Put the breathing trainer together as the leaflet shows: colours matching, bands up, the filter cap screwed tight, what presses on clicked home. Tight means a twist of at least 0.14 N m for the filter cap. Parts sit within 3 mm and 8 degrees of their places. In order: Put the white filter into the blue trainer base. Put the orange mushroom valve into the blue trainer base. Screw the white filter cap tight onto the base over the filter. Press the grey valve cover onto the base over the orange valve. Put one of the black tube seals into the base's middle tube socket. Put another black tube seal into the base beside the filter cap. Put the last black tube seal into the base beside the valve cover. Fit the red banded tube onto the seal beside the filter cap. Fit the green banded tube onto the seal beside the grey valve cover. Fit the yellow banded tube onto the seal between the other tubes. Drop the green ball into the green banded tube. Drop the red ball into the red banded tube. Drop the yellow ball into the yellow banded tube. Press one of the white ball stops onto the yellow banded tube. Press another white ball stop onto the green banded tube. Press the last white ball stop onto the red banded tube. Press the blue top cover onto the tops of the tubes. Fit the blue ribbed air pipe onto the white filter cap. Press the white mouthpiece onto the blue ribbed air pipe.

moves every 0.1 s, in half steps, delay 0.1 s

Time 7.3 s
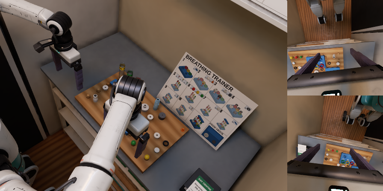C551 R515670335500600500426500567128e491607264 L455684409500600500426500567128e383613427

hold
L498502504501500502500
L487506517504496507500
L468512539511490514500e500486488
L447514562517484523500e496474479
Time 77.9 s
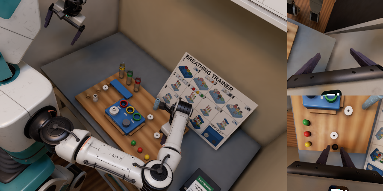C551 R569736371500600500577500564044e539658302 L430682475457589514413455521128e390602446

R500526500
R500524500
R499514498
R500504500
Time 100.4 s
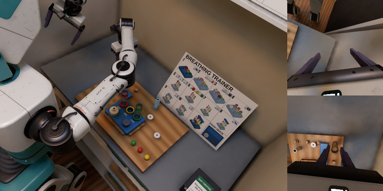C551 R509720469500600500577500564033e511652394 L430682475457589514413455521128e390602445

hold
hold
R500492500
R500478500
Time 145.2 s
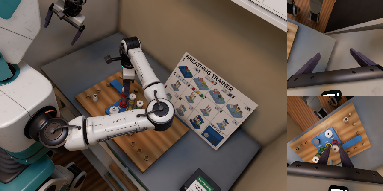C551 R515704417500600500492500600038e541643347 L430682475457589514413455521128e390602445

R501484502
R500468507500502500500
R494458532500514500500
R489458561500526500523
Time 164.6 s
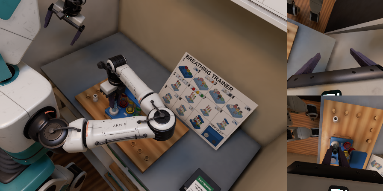C551 R504718405500600500571500570022e543646341 L430682475457589514413455521128e390602445

hold
hold
hold
hold
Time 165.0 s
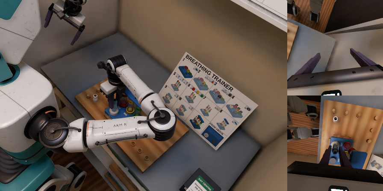C551 R504718405500600500571500570032e543646341 L430682475457589514413455521128e390602445

R500498500
R500484500
R500466500
R500438500
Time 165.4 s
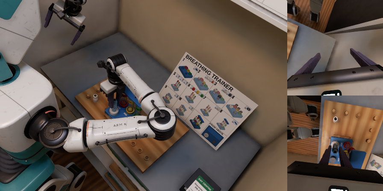C551 R504715405500600500571500570032e543645340 L430682475457589514413455521128e390602445

R496418505500500500507
R477428519e487460527
R456456535e479460553
R442502544e479482571
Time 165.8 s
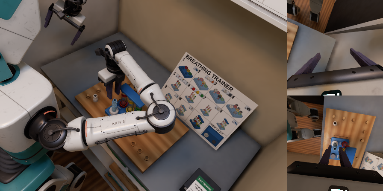C551 R499700409500600501571499570032e540637346 L430682475457589514413455521128e390602445

R437544550
R435564551
R437566550
R444572543
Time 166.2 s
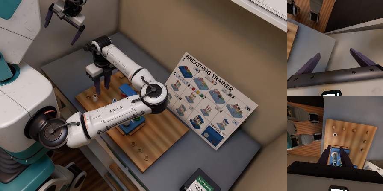C551 R484714421501600500571500570039e535640364 L430682475457589514413455521128e390602445

R456574535
R473562522
R491542508
R498520501
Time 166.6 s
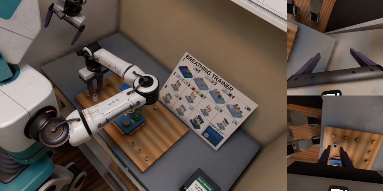C551 R479725425500600500571500570039e531646372 L430682475457589514413455521128e390602445

R500508500
R500502500500500500500
hold
R500502500
R500512500
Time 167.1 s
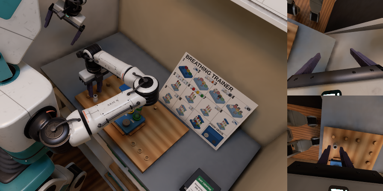C551 R479726425500600500571500570039e531646372 L430682475457589514413455521128e390602445

R500528500e499506503
R500544500
R500554500
R500548500
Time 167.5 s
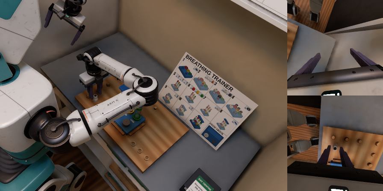C551 R479735425500600500571500570039e531650374 L430682475457589514413455521128e390602445

R500536500
R500518500
R500506500
hold
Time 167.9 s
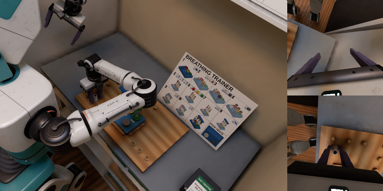C551 R479739425500600500571500570039e531653374 L430682475457589514413455521128e390602445

R500500500500500500471
hold
hold
hold
hold
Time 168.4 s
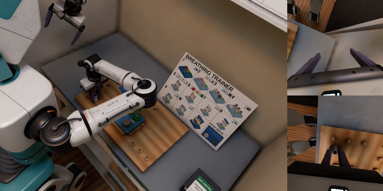C551 R479739425500600500571500570023e531653374 L430682475457589514413455521128e390602445

hold
R500498500
R500486500
R500470500
R500446500
R502422499
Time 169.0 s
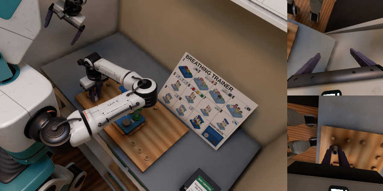C551 R479735425500600500571500570023e531649373 L430682475457589514413455521128e390602445

R507410493
R519412485
R537422472
R551436458e526470436
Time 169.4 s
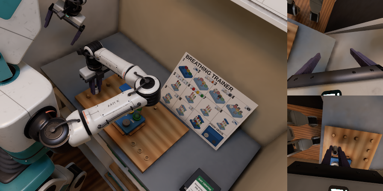C551 R482716422500600501571499570023e534641366 L430682475457589514413455521128e390602445

R563450450e528480425
R568460447e528492418
R568470447e526500417
R563478450
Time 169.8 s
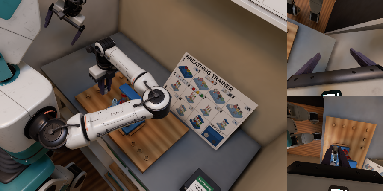C551 R497704410500600501571500570023e540639348 L430682475457589514413455521128e390602445

R544494465
R524510482
R510512494
hold
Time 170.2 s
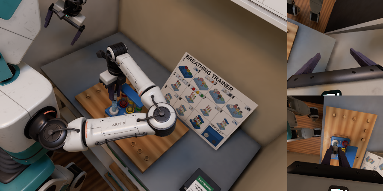C551 R504705405500600500571500570023e542640340 L430682475457589514413455521128e390602445

hold
hold
R498508501
R498516501
R500520500
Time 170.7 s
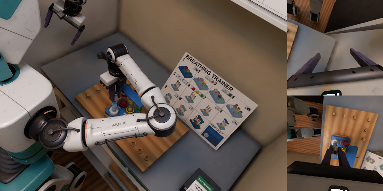C551 R504706405500600500571500570023e542641341 L430682475457589514413455521128e390602445

R500520500
R500520500
R498524501
R498526501
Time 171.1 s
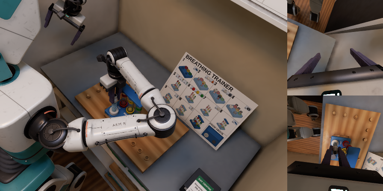C551 R504710405501600500572499570023e542642341 L430682475457589514413455521128e390602445

R500528500
R500522500
hold
hold
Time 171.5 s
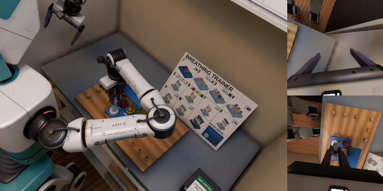C551 R504711405501600500571499570023e542643341 L430682475457589514413455521128e390602445

R500510500
R500502500498500501510
R498500501
hold
hold
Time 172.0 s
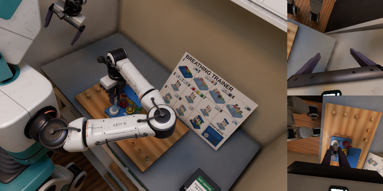C551 R504711405500600500571500570023e542643341 L430682475457589514413455521128e390602445

R500500500
hold
R500498500
R500488500
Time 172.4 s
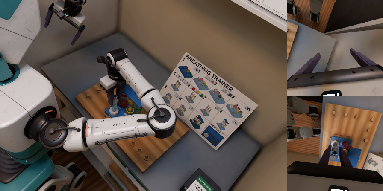C551 R504711405500600500571500570033e542643341 L430682475457589514413455521128e390602445

R500472500
R500448500e495474496
R498428501e492464498
R490418504
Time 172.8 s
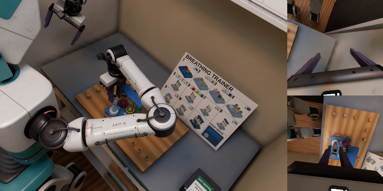C551 R504700405500600500571500570033e541638340 L430682475457589514413455521128e390602445

R477420508500500500516
R449446516
R427476523
R422502526
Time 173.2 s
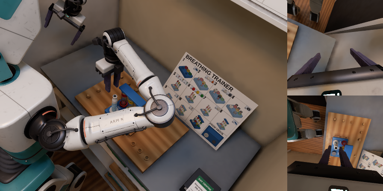C551 R496688408500600500571500570033e537631348 L430682475457589514413455521128e390602445

R430518523e476484556
R452526514
R478524507
R494514502
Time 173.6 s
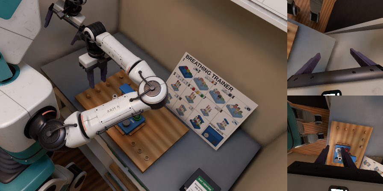C551 R483692412501600500571500570049e534629357 L430682475457589514413455521128e390602445

R498504501
hold
hold
hold
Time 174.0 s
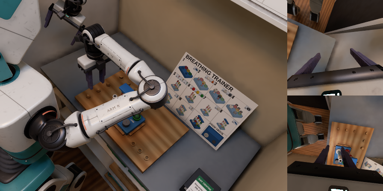C551 R482693412500600500571500570049e534630357 L430682475457589514413455521128e390602445

hold
hold
hold
hold
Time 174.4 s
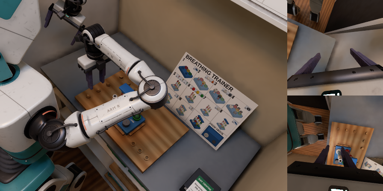C551 R483693412500600500571500570049e534630357 L430682475457589514413455521128e390602445

hold
hold
hold
hold
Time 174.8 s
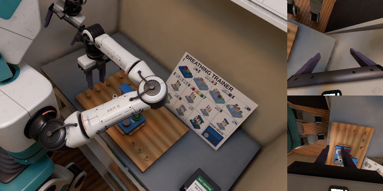C551 R483693412500600500571500570049e534630357 L430682475457589514413455521128e390602445

done
